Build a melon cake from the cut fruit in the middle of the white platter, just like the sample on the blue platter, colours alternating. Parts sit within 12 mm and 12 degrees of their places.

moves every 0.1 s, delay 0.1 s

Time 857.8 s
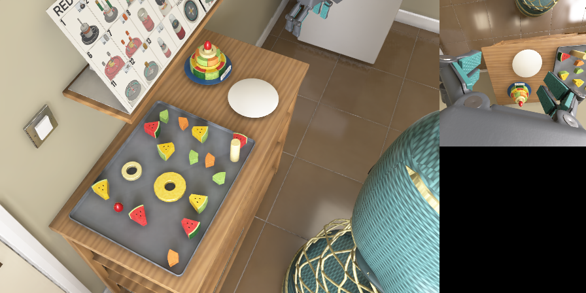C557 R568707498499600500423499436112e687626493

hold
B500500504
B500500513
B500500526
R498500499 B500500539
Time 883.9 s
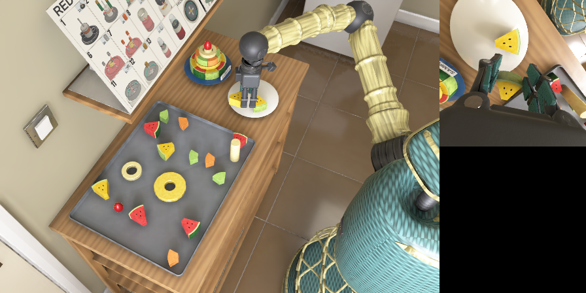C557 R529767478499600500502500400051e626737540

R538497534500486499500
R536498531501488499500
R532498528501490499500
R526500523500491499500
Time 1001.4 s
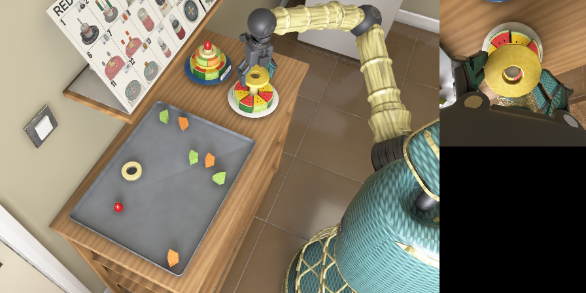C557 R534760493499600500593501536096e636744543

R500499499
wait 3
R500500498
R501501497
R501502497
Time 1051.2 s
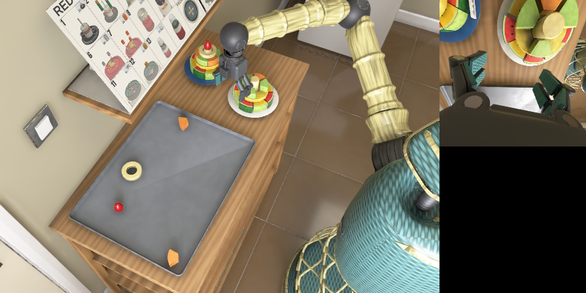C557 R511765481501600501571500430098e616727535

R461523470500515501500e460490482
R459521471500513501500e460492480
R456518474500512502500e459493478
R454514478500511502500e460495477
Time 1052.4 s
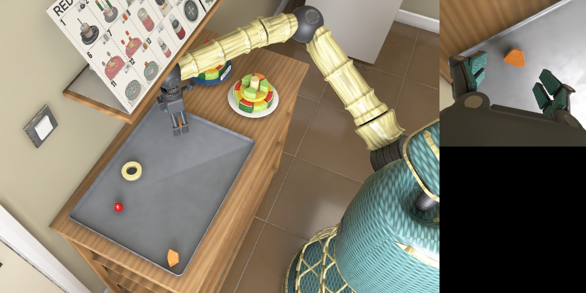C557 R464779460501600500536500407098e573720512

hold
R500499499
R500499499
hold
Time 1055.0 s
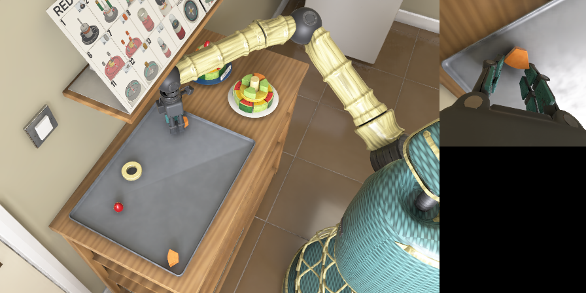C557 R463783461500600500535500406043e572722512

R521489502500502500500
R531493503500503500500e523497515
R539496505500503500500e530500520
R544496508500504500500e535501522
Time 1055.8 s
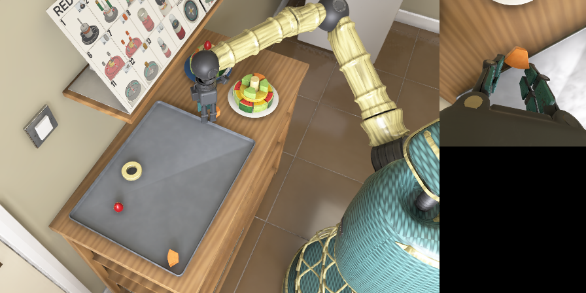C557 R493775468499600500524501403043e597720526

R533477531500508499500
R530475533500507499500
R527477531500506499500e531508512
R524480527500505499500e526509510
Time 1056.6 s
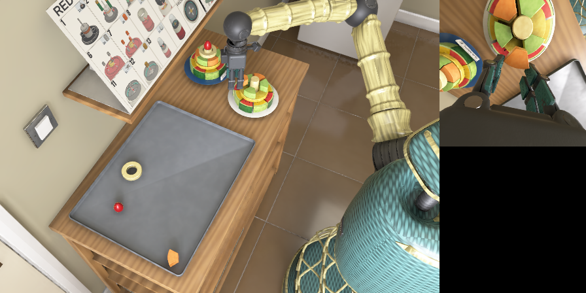C557 R516760491499600500507500400043e625726537

R502502504
hold
R500500499
hold
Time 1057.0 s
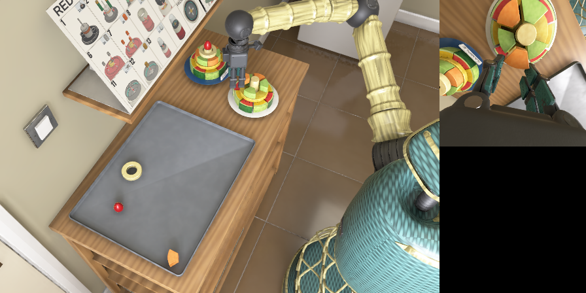C557 R517761492500600500506500400043e627727537

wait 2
R499503499500502500500
R498506498
R498509499500501500500
R499511499
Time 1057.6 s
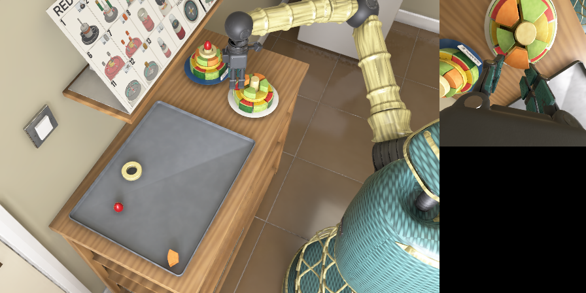C557 R517762492500600500504500400043e626727537

R500513499
R500513499
R500511499
R500509499
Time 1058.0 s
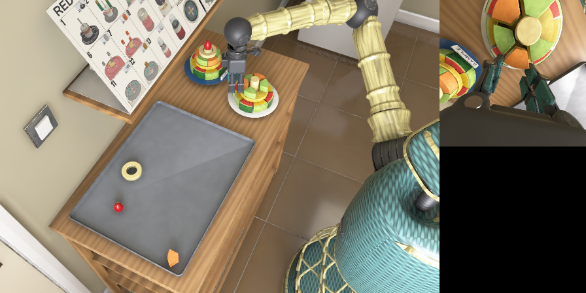C557 R516768492500600500504500400043e626729538

R500507500
R500504500
hold
hold
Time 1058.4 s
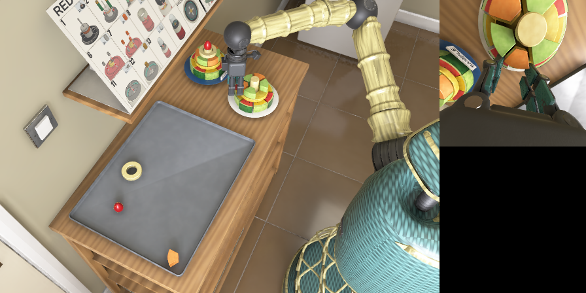C557 R516771492500600500504500400043e627730538

R500501499500500500515
hold
hold
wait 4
R500499500
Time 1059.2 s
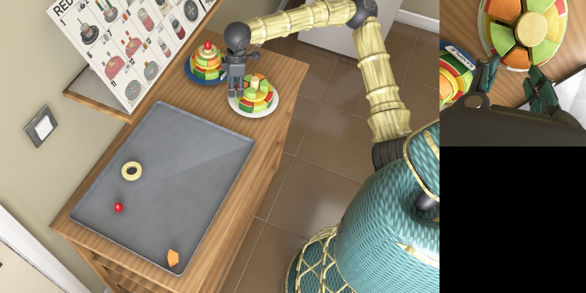C557 R516771492500600500504500400058e626730538

R500496500
R500493499
R500486498e498497499
R500478498e497494497
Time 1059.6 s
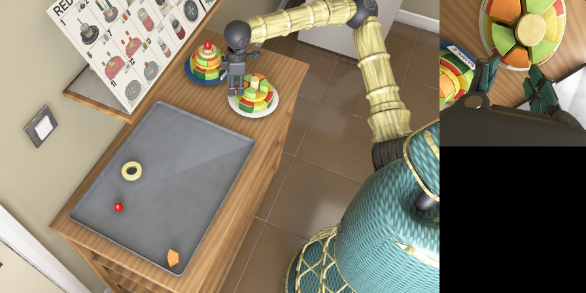C557 R516769492500600500504500400058e627729538

R498474493e494490495
R495475485
R491482474
R487489464
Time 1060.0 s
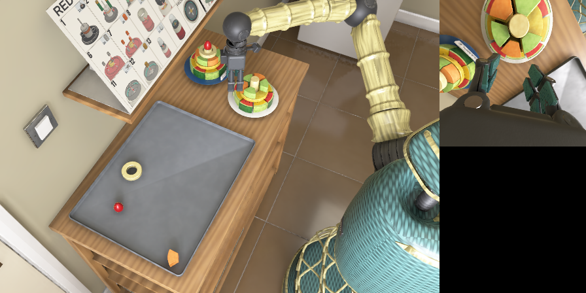C557 R515759488500600500504500400058e624725536

R484495455
R483501450e469481482
R482505449e467484481
R482506450e466484479
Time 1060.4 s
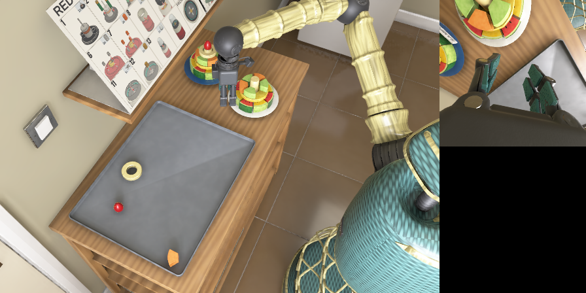C557 R507758468500600501504501400058e613716529

R482506449e466484477
R482506448e466485476
R482506449e465486474
R481506448e465486471
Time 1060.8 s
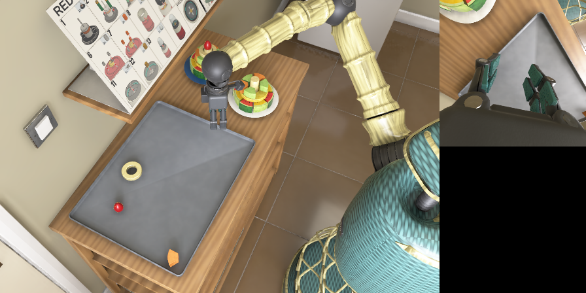C557 R499760446500600500504500400058e597709520

R481506448e465488470
R482505449e466489469
R482506449e466490467
R482507448e466492465
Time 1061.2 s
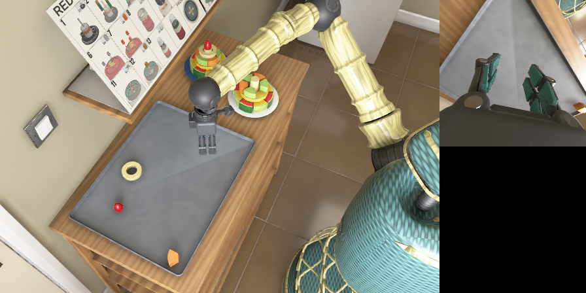C557 R490763424501600500504500400058e582703507

R481506448e467494463
R481505449e468495462
R482505449500501501500e469496462
R482506448e470497460
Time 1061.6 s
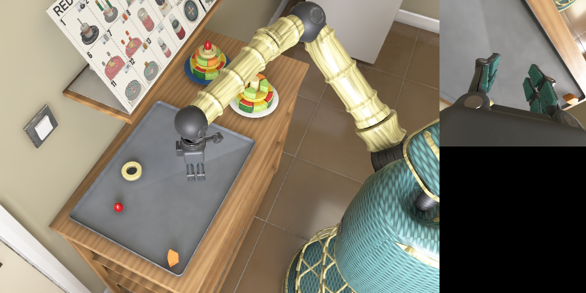C557 R482766402501600500504500400058e567700491

R481507448e471499458
R481506449e473501458
R481505449e474502457
R481506449e475503456
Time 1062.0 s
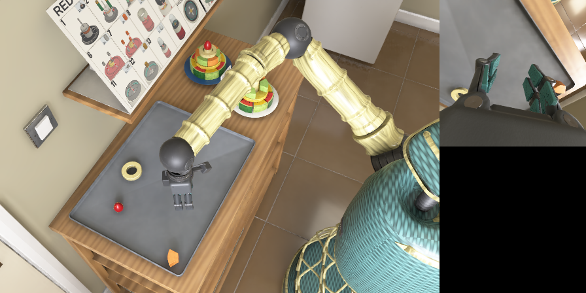C557 R473768380501600501503501400058e553699473

R481507448e476504455
R481506449e478506454
R482506452e480508455
R484506457e483509460
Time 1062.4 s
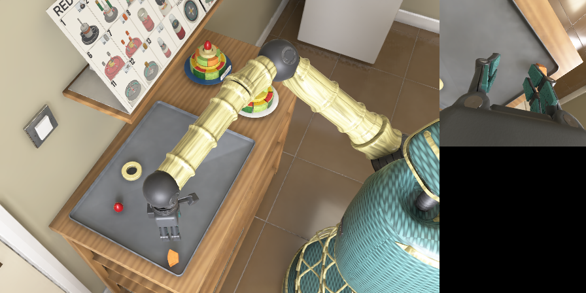C557 R465771358501600501504500400058e542701453

R487507463e486508465
R490508470e490508473
R493509481
R495508490
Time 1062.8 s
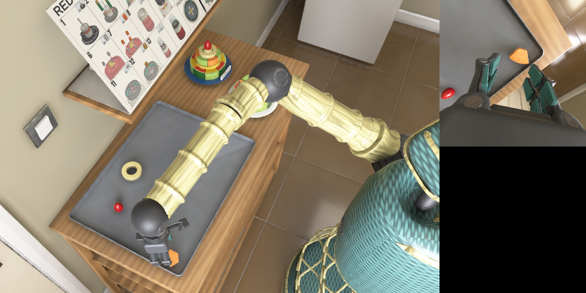C557 R460775343501600500504500400058e536704437

R498505496
hold
hold
hold
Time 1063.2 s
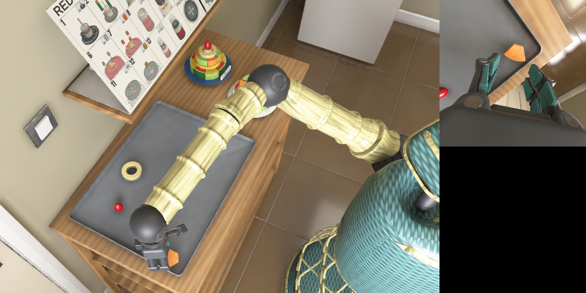C557 R459777341500600500504500400058e534706435

hold
R500500500
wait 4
R500500501
hold
hold
hold
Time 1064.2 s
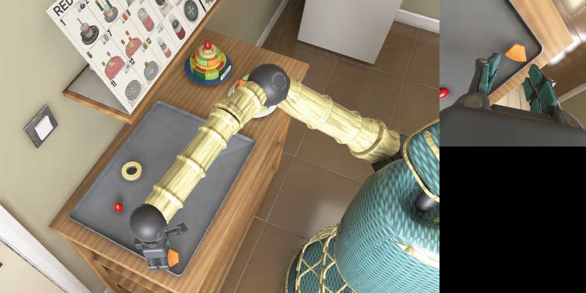C557 R459777342500600500504500400058e534706435

R501502500
R502504501
R501506501
R501508501
R501509500
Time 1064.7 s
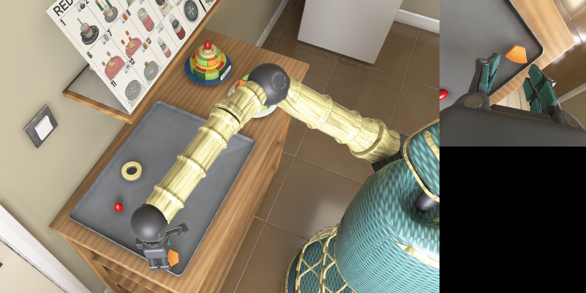C557 R459778342500600500503500400058e534706436

R500508500
R500506500
R500505500
hold
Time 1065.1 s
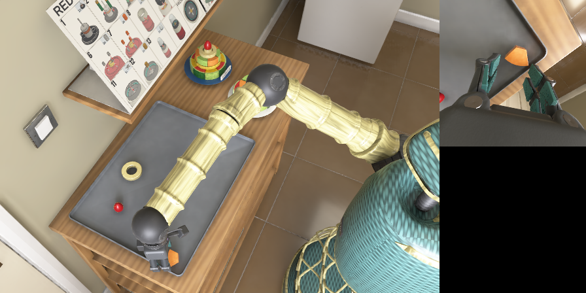C557 R459782342500600500504500400058e534707436

hold
hold
R500500500500501500483
hold
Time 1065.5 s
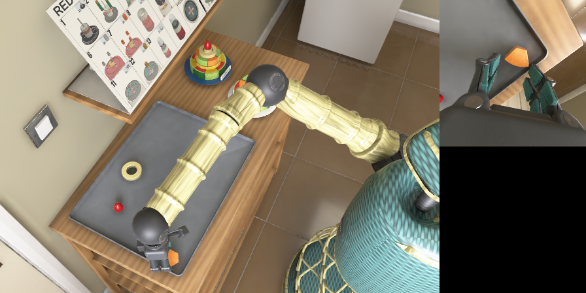C557 R459782342500600500503500400058e534707436

R500500499500500500500
hold
R500497500
R500493501e500500502
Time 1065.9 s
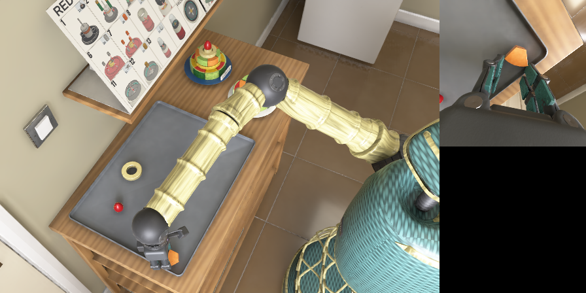C557 R459782342500600500503500400043e534707435

R502486503500498500500e502498505
R505479507500494500500e505493508
R510476516500490500500e509490518
R516476527500486500500e512490531
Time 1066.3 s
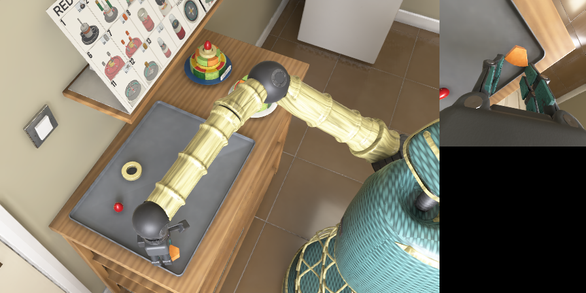C557 R461775344500600500509500400043e535706437

R521482537500483500500e515493542
R525488543500482499500e517496548
R528492547500481499500e519499552
R528493548500480499500e521501552
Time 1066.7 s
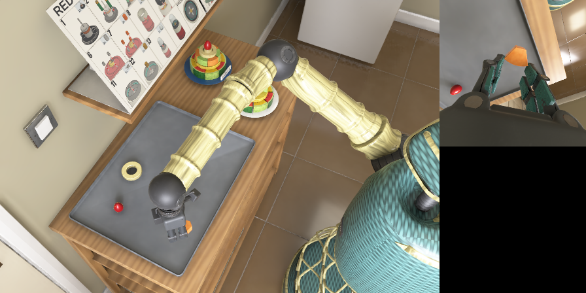C557 R470768361499600500534500406043e542702454

R528494548500480499500e522503550
R528494547501481499500e523505549
R528495547501481499500e524507547
R529495548500480498500e526509548
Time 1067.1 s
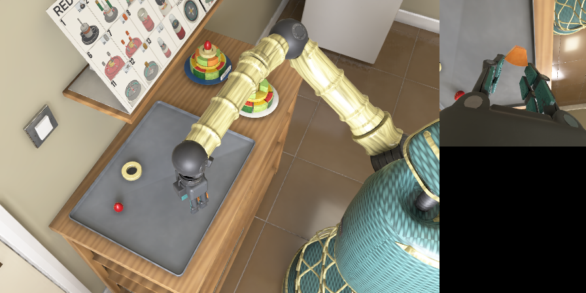C557 R483766381499600500560501420043e552703477

R529495547500481498500e528510546
R528495547500481499500e529512544
R528495547501481499500e531514543
R528494548501481499500e532515541
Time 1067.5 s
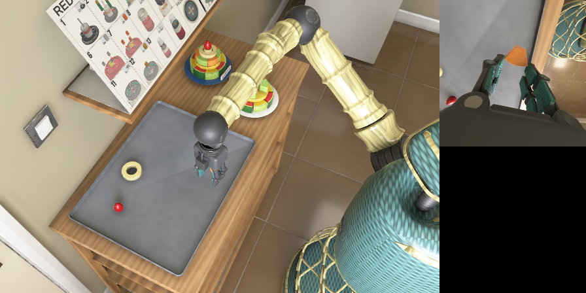C557 R496763401499600500580500440043e566708497

R528494548501480499500e534516540
R528495548500480499500e535518538
R528495546500481498500e536519536
R528495547501481498500e538520535
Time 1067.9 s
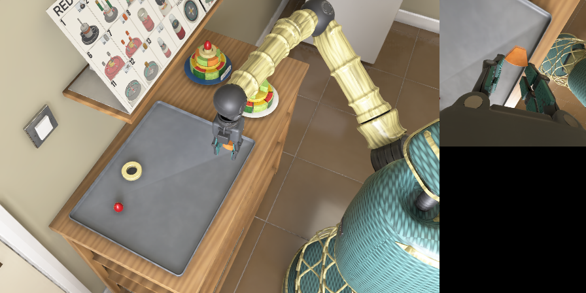C557 R509761422499600500594501466043e581715515

R528495547501481499500e538521532
R528495547500480499500e540521530
R528495548500480499500e542522528
R528495547501481499500e541523525
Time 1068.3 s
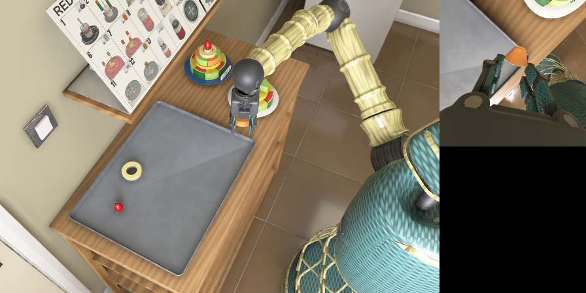C557 R521759442499600499600501495043e599724529

R528494547501481499500e540524522
R528494547501481499500e542522520
R527495546500480499500e545516516
R525496541500480499500e541513512
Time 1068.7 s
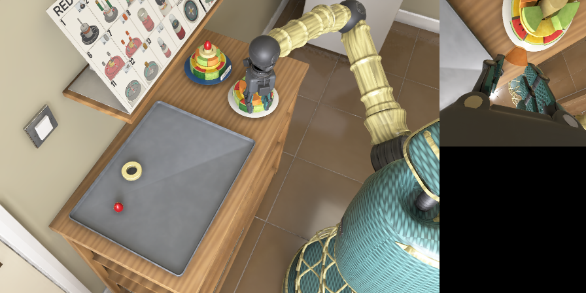C557 R534756463499600500597501524043e618734538

R521498534501481499500e532516510
R516502527501483499500
R511505519501487499500
R506505510500491499500
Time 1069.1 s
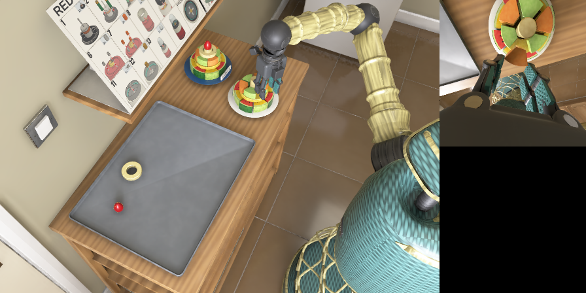C557 R542756477499600500587501549043e633741543

R502504504500495499500
hold
hold
R500500499501500500500
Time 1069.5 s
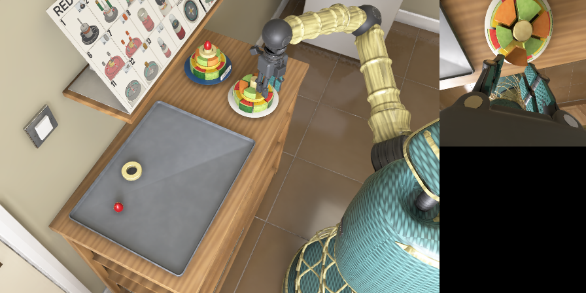C557 R544758479500600500584500554043e636744544

hold
hold
hold
R499503499500499500500
R498506499500498500500
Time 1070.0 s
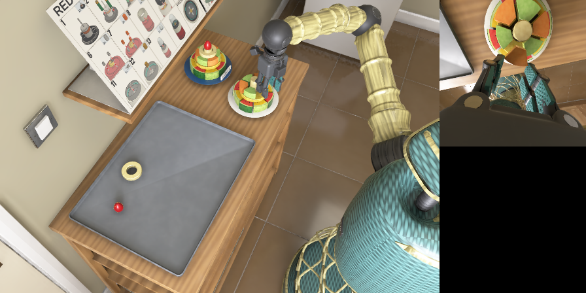C557 R544758479500600500584500555043e636744543

R498509499
R499511500
R500513500
R500512499
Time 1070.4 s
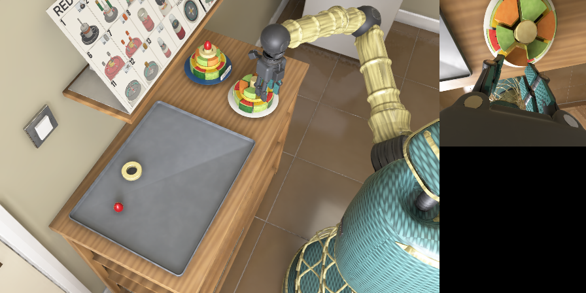C557 R543763479500600500583499556043e636745544

R500510499
R500509499499500500500
R500507500
R500504500
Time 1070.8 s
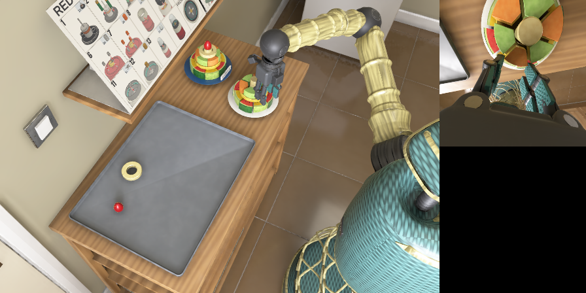C557 R543767479500600500583500556043e637747544

R500502499
hold
hold
R500501499500500500500
R500500500
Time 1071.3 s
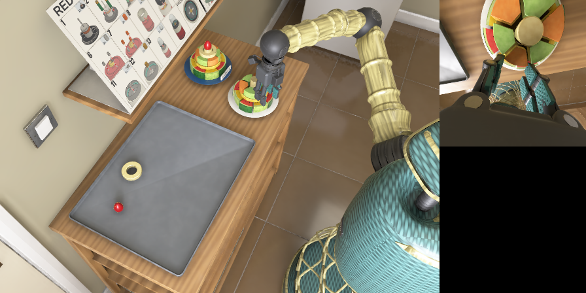C557 R543768479500600500583500556043e637747544

hold
hold
R500500499
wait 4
R500500500500500500539
hold
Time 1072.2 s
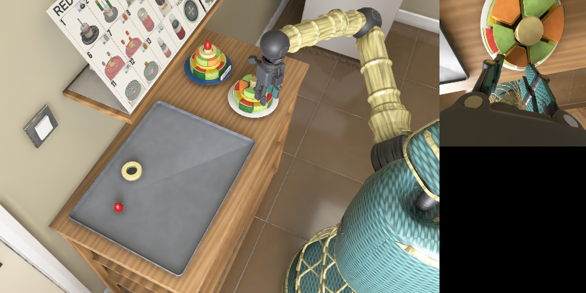C557 R543768479500600500583500556043e637747544

hold
hold
hold
hold
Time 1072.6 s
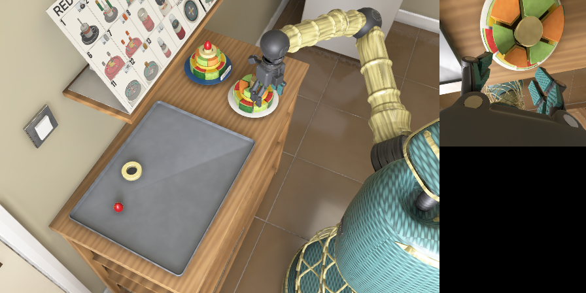C557 R543768479500600500583500556082e637747544

R500499499
R500495499
R500490498
R497484496
R493480493
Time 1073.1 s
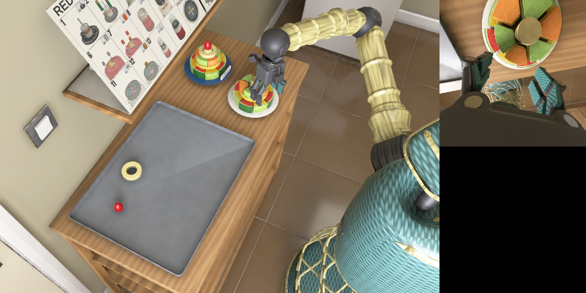C557 R543765478500600500583500556082e637746544

R485483488501500500500
R477490482
R468500476
R462507471e459483487
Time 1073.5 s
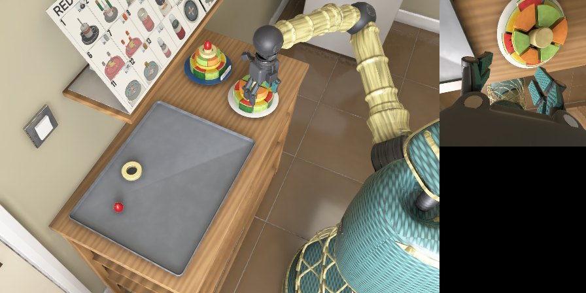C557 R535759473500600500583500556082e629739542

R459512469e456486485
R457515468e455488484
R457516468500501501500e455489482
R458515468e456490480
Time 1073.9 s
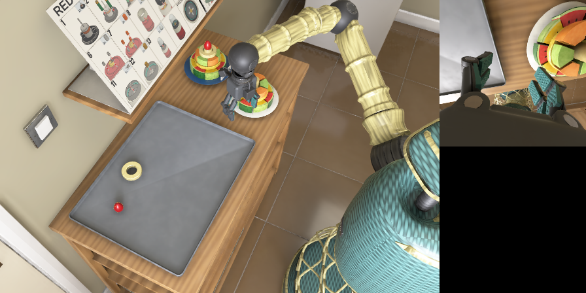C557 R517765460501600500583499556082e610732536

R457515468e457491478
R457515469e457494477
R457515469500501501500e457496475
R456514469e458496473
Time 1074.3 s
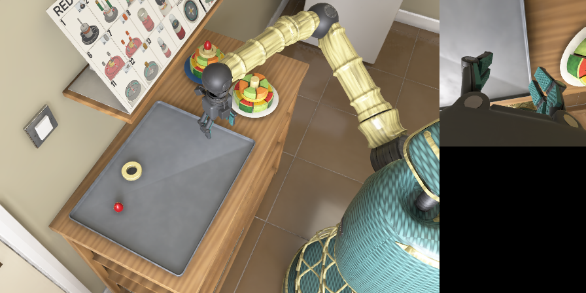C557 R498771447501600500584499555082e590728527

R455513470e459498472
R454511471500501501500e460499471
R454511472e461500469
R453510473e462502468
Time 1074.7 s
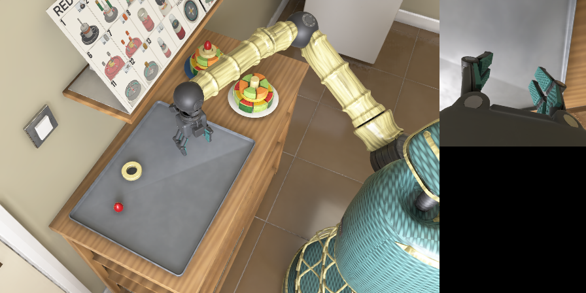C557 R478777434501600501584499554082e571727514

R451508474e463503466
R450505475e464502463
R449503478500501502500e466503462
R450501481e468504462
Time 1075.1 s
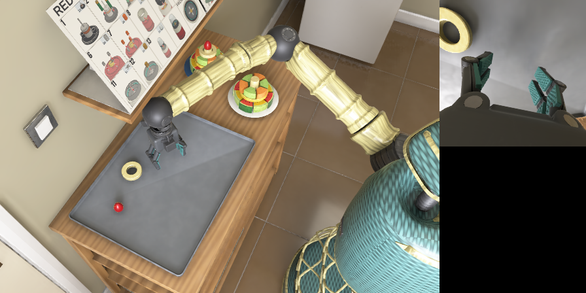C557 R456780424501600500585499553082e554728499

R453500483e471505462
R458499485500500501500e475504464
R466498488e481504470
R474499491
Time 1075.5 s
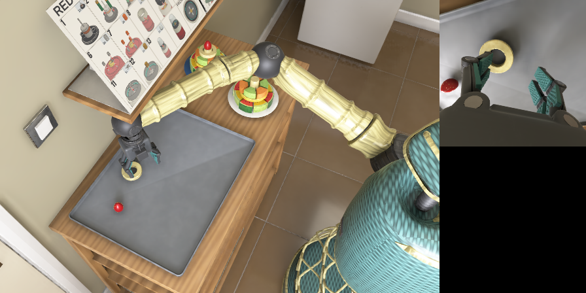C557 R437780417501600500585499553082e540730482

R483500495
R490499497
R496498499
hold
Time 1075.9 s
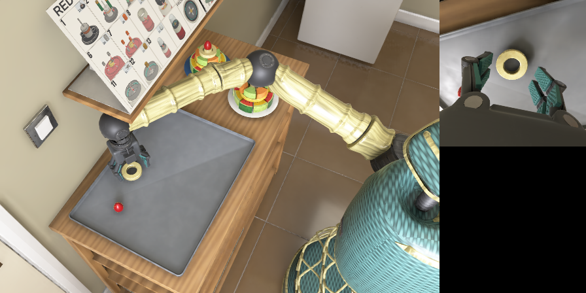C557 R430780415501600500585499553082e535731474

hold
R500500500
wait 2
R499502500500501500500
R498504501
